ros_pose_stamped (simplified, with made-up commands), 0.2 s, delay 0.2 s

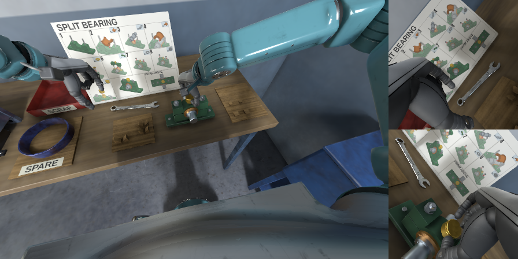R 498 -65 108, -1 0 -100, 94 34 0, 23, tips 16 20 107, 17 73 108, 6 44 75. L 496 216 181, 0 0 -100, -98 21 0, 40, tips 16 -9 124, 15 -84 126, 6 -43 74. Base. Camera 154 -13 453, 52 -11 -85, -20 -98 0
right_pose: {position: {x: 0.4984, y: -0.0648, z: 0.1084}, orientation: {x: -0.576, y: -0.817, z: 0.001, w: 0.003}}
right_gripper: {position: 0.0234}
right_thumb: {thumb_x: 0.0164, thumb_y: 0.0203, thumb_z: 0.1066}
right_index: {index_x: 0.0167, index_y: 0.0735, index_z: 0.1076}
right_middle: {middle_x: 0.0064, middle_y: 0.0440, middle_z: 0.0745}
left_pose: {position: {x: 0.4960, y: 0.2160, z: 0.1811}, orientation: {x: 0.630, y: -0.777, z: 0.001, w: 0.001}}
left_gripper: {position: 0.0397}
left_thumb: {thumb_x: 0.0156, thumb_y: -0.0089, thumb_z: 0.1244}
left_index: {index_x: 0.0153, index_y: -0.0839, index_z: 0.1255}
left_middle: {middle_x: 0.0062, middle_y: -0.0433, middle_z: 0.0743}
base: {forward: 0.0000, left: 0.0000, turn_left: 0.000}

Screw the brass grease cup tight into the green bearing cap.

right_pose: {position: {x: 0.4993, y: -0.0649, z: 0.1078}, orientation: {x: -0.270, y: -0.963, z: 0.000, w: 0.000}}
right_gripper: {position: 0.0236}
right_thumb: {thumb_x: 0.0167, thumb_y: 0.0206, thumb_z: 0.1062}
right_index: {index_x: 0.0167, index_y: 0.0735, index_z: 0.1075}
right_middle: {middle_x: 0.0064, middle_y: 0.0439, middle_z: 0.0746}
left_pose: {position: {x: 0.4961, y: 0.2158, z: 0.1808}, orientation: {x: 0.630, y: -0.777, z: 0.001, w: 0.001}}
left_gripper: {position: 0.0395}
left_index: {index_x: 0.0154, index_y: -0.0842, index_z: 0.1255}
left_middle: {middle_x: 0.0062, middle_y: -0.0433, middle_z: 0.0744}
base: {forward: -0.0001, left: 0.0000, turn_left: 0.000}
